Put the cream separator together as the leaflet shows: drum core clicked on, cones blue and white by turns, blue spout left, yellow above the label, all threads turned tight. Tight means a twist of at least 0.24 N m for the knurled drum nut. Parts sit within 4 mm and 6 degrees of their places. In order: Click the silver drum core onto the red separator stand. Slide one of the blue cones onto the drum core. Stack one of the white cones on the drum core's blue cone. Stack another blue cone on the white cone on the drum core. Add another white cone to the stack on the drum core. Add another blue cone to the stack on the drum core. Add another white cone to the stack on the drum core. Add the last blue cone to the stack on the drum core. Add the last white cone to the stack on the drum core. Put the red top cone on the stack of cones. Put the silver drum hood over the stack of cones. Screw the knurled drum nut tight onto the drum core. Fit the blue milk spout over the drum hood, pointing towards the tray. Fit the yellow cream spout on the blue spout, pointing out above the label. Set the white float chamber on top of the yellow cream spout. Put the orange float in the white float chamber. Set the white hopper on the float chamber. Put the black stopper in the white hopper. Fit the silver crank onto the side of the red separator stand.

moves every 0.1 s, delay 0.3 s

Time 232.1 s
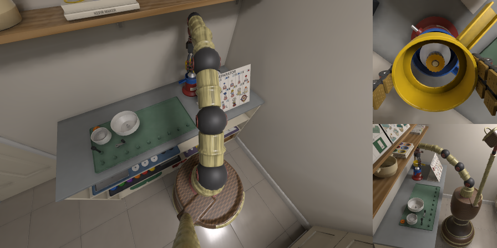C558 R514647472500600500467500406110e521576367

R499519497
R499527498
R500527499
R500523498
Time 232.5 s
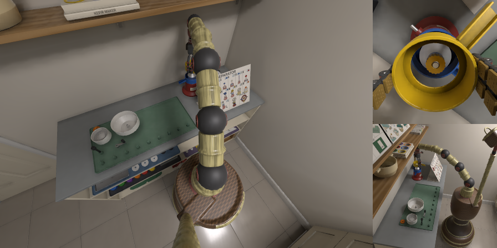C558 R514650472500600500468500405110e521576367

R500515497
R500509498
R500505498501500500518
hold
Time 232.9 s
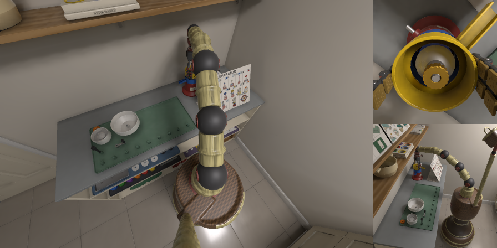C558 R514662472500600500468500405110e521578368

R500500498
hold
hold
R500497498
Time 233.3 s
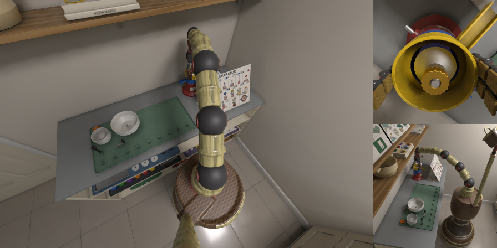C558 R513664472500600501468501405110e521578368

hold
hold
hold
hold
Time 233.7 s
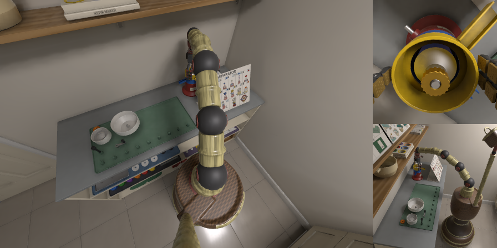C558 R514664472500600500468500405128e521578368

hold
hold
R500497497
hold
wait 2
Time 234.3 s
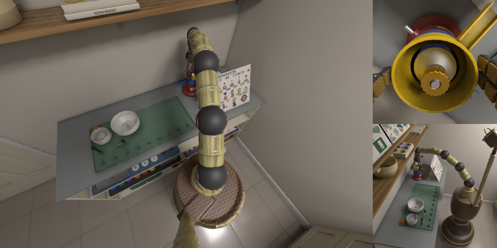C558 R514664472500600500468500405128e521578368

R500490499
R499481498
R497474496
R492475492
R480480484
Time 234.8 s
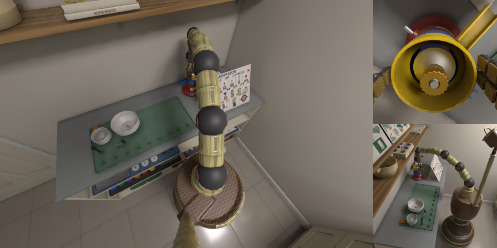C558 R514663472500600500468500405128e521578367

R468487475
R459492468
R456495464
R455497464499500500500
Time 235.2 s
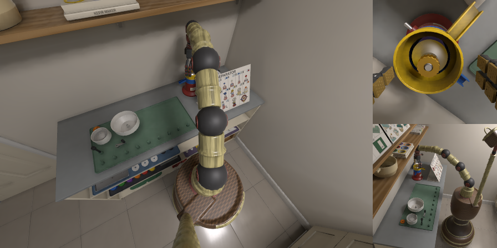C558 R509654469500600501468500405128e519573364

R456500464
R455501465
R455502464
R455502464
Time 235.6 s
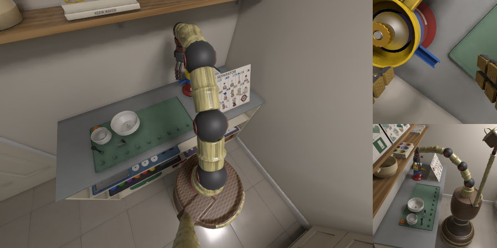C558 R492652456500600501468501405128e512564354

R456503464
R455502464
R455504464
R455504464
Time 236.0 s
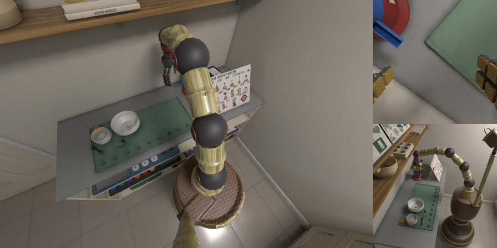C558 R473654442501600500468501405128e505558345

R456504465
R456504465
R456506465
R455506465
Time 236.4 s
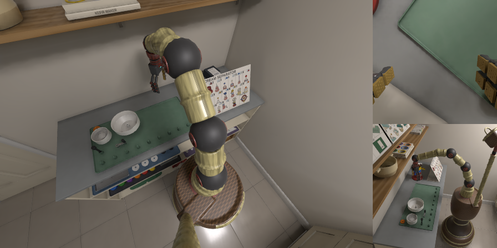C558 R454656428501600500468501405128e498555338

R455506465
R456506465
R457507465
R457507466
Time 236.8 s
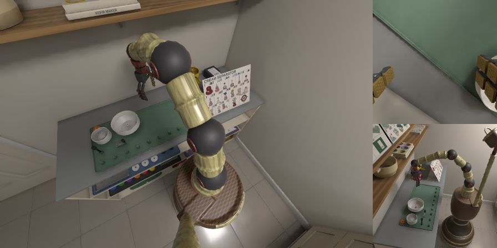C558 R435659414501600500468501405128e491554332

R456508466
R456508466
R457509466
R457509466
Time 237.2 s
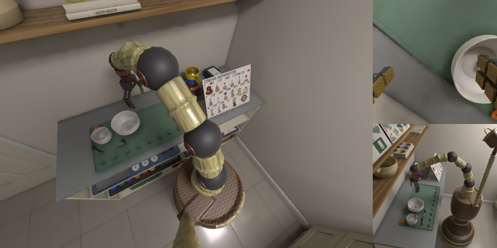C558 R416663400501600500468501405128e483555327

R458510466
R458511466
R457511467
R458512467
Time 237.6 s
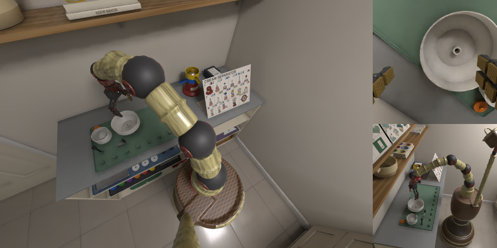C558 R398667386501600500468500405128e473559324

R458514467
R459516467
R459518468
R461521470
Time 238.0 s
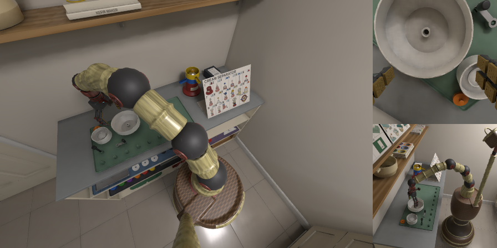C558 R379672372501600500468500405128e462565320

R466523473
R477522481
R488518490
R497509497
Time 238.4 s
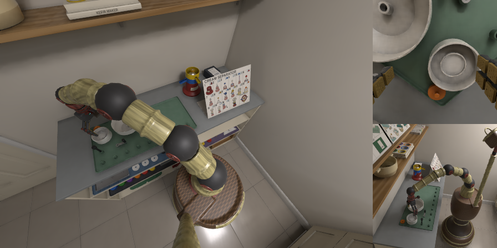C558 R362681359501600500468500405128e450575316

hold
R502498500
hold
hold
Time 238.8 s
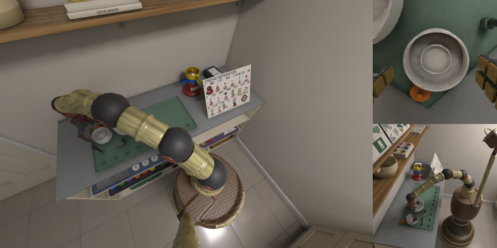C558 R355689354501600500468500405128e445581315

hold
R502498501
R503499502
hold
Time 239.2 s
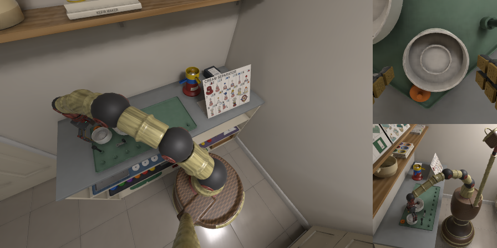C558 R354689354500600500468500405128e445581315

hold
hold
R502504497
R502512495
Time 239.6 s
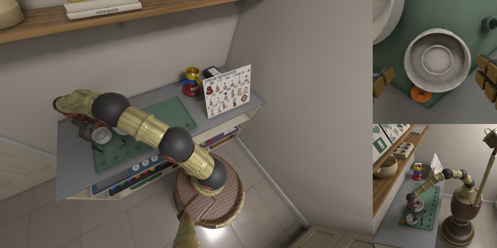C558 R355689355500600500468500405128e445581315

R502521496
R501524499
R501521500
R501513500
R502505499
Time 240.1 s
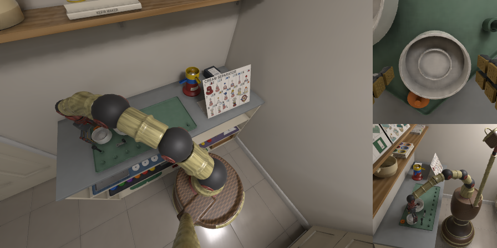C558 R355694353500600500468500405128e444583315

hold
hold
R501498500500500500472
hold
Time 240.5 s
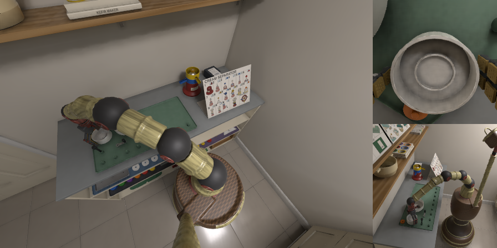C558 R355701353500600500468500405128e443586316

hold
hold
hold
hold
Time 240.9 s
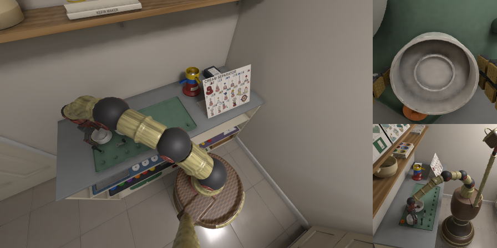C558 R355701353500600500468500405128e442586316

hold
hold
hold
hold
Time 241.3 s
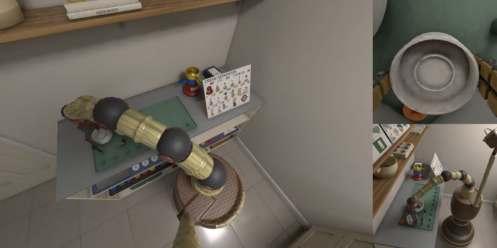C558 R355701353500600500468500405112e442586316

hold
hold
hold
hold
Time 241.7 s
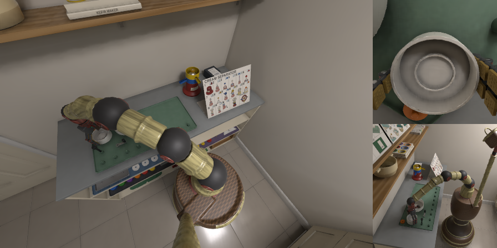C558 R355701353500600500468500405110e442586316

R502490500
R502479501
R505462503
R510452506
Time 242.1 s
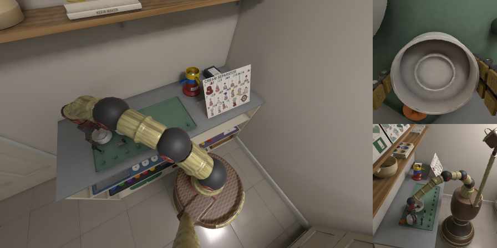C558 R355701353500600500468500405110e442586316

R518447513
R525450519
R532456524
R536461527
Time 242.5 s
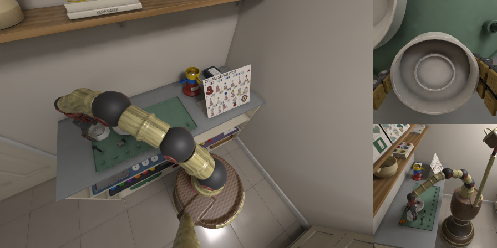C558 R358686355500600500468500405110e447579315

R539467529
R541470531
R543474532
R544476533
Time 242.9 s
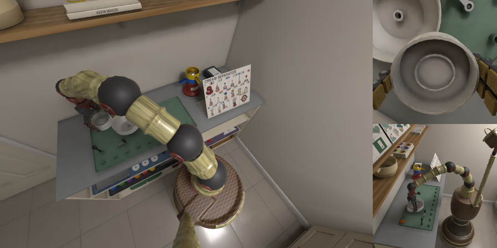C558 R371670365500600500468500405110e457567317

R545479534
R545480534
R546483534
R546484534
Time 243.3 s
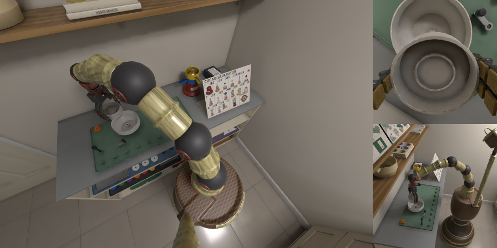C558 R388660378500600500468499405110e469559319

R546485534
R546486534
R547488534
R547488535
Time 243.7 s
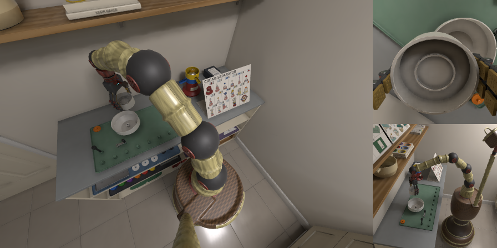C558 R406654392500600499468499405110e479554323

R547489535
R546490535
R546491534
R547492534
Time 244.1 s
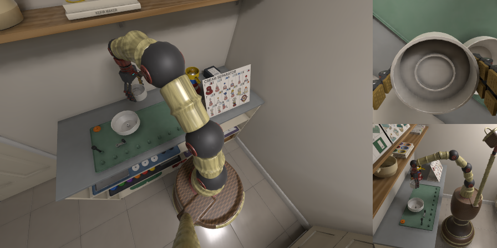C558 R425649406500600499468499405110e488552326

R547493534
R547493534
R546494535
R546494535
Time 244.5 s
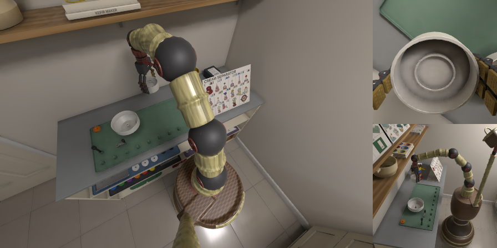C558 R444646420500600499468499405110e495551331

R546495534
R546495534
R546496533
R546496534
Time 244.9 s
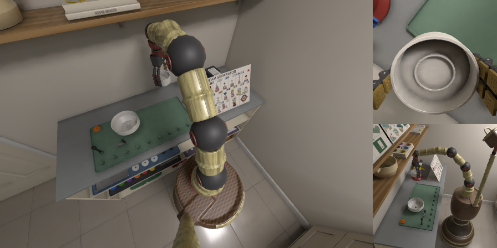C558 R463645435500600499468499405110e502554339

R545497533
R545498533
R545499533
R546500533501500500500
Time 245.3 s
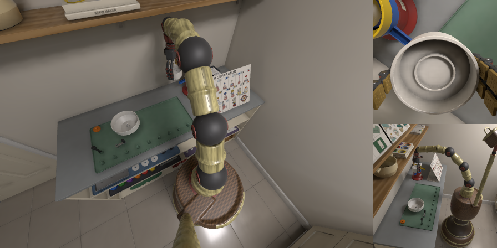C558 R483644449500600499468499405110e508558347

R545502532
R542502530
R532504523
R521504514
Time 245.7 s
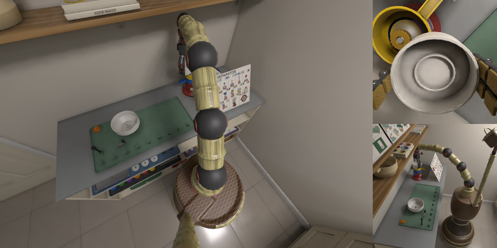C558 R502644463499600499468499405110e515566358

R509502505
R502498500
hold
hold
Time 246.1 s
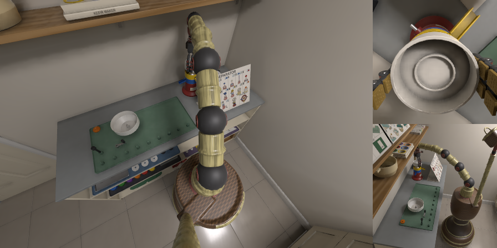C558 R514647472499600499468499405110e521576366

hold
hold
R499498497
hold
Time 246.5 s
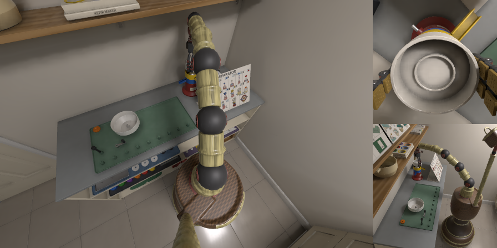C558 R514647473500600500468500405110e521576367

R499497496
hold
hold
hold
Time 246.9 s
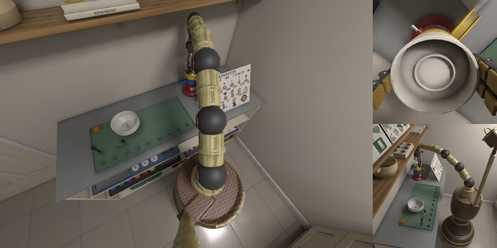C558 R514647472500600500468500405110e521576367

R500503498
R500508498
R500511498
R499509498
R499507498
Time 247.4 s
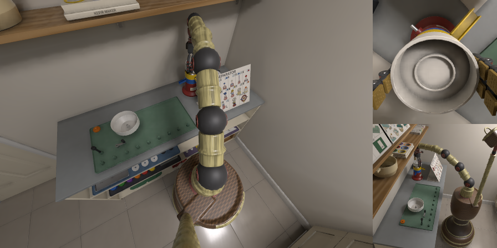C558 R514648472500600500468500405110e521576367

R500505498501500500518
R500503498
hold
hold
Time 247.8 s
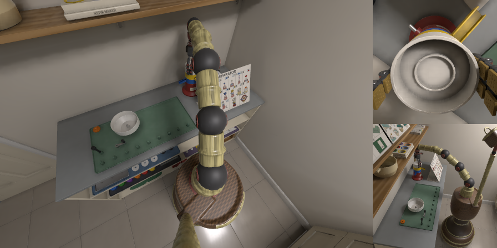C558 R513653472500600500468500405110e521576367

hold
hold
hold
hold
